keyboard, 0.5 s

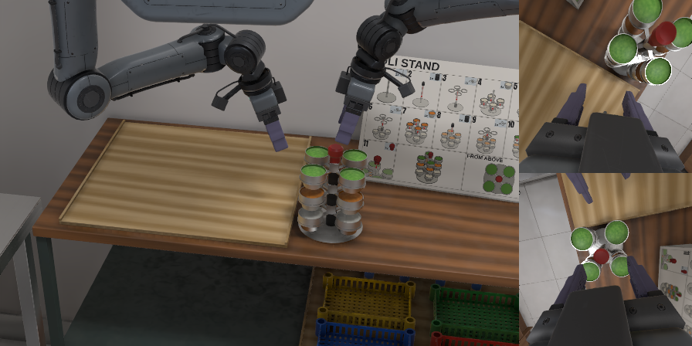R 188 818 1575, -25 97 4, 16 0 99, 70. L 51 862 1619, 33 94 6, 18 0 -98, 63. Base. Camera 1057, 1 51 86, 100 -2 0

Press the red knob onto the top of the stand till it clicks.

R> d85 f11 w17
